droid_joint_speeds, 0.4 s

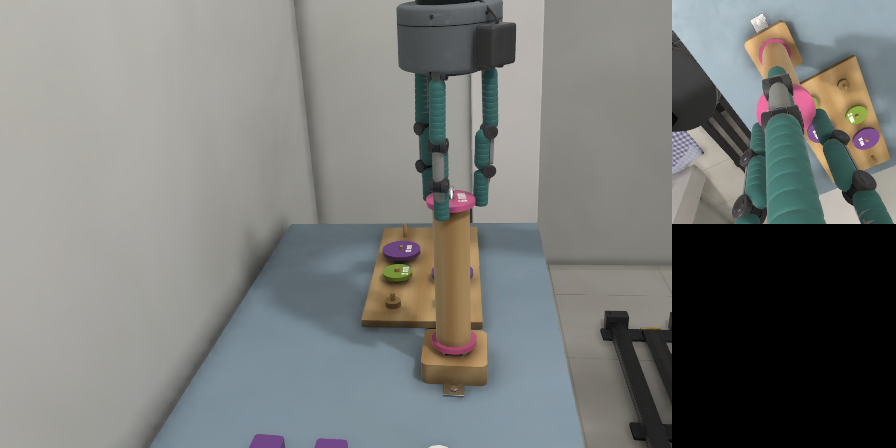R joints 3 -18 31 106 -13 49 -104, 569 91 219, 1 1 -100, 96 28 1, 49. Torso joints 836. Base. Camera 529 752 476, 23 -89 -39, -97 -21 -9

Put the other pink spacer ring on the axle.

[0.01, 0.00, 0.00, 0.00, 0.01, 0.00, -0.03, 0.52, 0.000, 0.000, 0.000, 0.000]
